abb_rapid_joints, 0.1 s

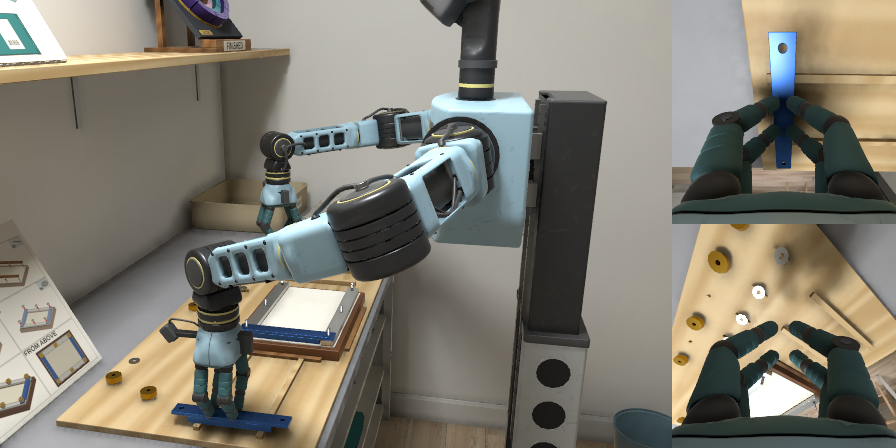R joints 73 54 -80 95 -98 86 2, 496 -256 934, -1 3 -100, -79 -62 -1, 10, tips 19 -13 130, 19 13 130, -19 14 130, -19 -14 130. L joints 79 79 -102 112 -101 69 -56, 396 364 870, 0 0 -100, 0 -100 0, 6, tips 19 10 132, 19 -12 132, -19 -12 132, -19 11 132. Torso joints 736. Base. Camera 56 1143 1403, 20 -94 -29, -98 -21 0
T_ROB_R: MoveAbsJ [73.2,53.6,-80.2,94.9,-98.4,86.2,2.5], vmax, fine, tool0;
T_ROB_R: g_MoveTo 10.1;
T_ROB_R: Set_thumb [18.6,-13.4,129.7];
T_ROB_R: Set_index [18.6,12.8,129.7];
T_ROB_R: Set_middle [-18.6,13.8,129.5];
T_ROB_R: Set_ring [-18.6,-13.8,129.5];
T_ROB_L: MoveAbsJ [78.9,79.5,-102.3,111.5,-101.0,69.3,-55.7], vmax, fine, tool0;
T_ROB_L: g_MoveTo 6.2;
T_ROB_L: Set_thumb [18.6,10.1,132.0];
T_ROB_L: Set_index [18.6,-12.3,131.6];
T_ROB_L: Set_middle [-18.6,-11.8,131.9];
T_ROB_L: Set_ring [-18.6,10.7,131.7];
Set_torso [735.9];
Set_base [0.0,0.0,0.0];

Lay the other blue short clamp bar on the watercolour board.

T_ROB_R: MoveAbsJ [73.0,47.0,-79.2,84.8,-99.6,85.5,25.0], vmax, fine, tool0;
T_ROB_R: g_MoveTo 0.0;
T_ROB_R: Set_thumb [18.6,-4.4,126.9];
T_ROB_R: Set_index [18.6,0.0,124.4];
T_ROB_R: Set_middle [-18.6,0.9,124.2];
T_ROB_R: Set_ring [-18.6,-0.8,124.2];
T_ROB_L: MoveAbsJ [78.7,79.3,-102.5,111.2,-101.0,68.9,-55.8], vmax, fine, tool0;
T_ROB_L: g_MoveTo 0.0;
T_ROB_L: Set_thumb [18.6,4.6,129.6];
T_ROB_L: Set_index [18.6,-5.8,128.7];
T_ROB_L: Set_middle [-18.6,-4.3,129.0];
T_ROB_L: Set_ring [-18.6,4.1,128.8];
Set_base [0.0,-0.1,0.0];
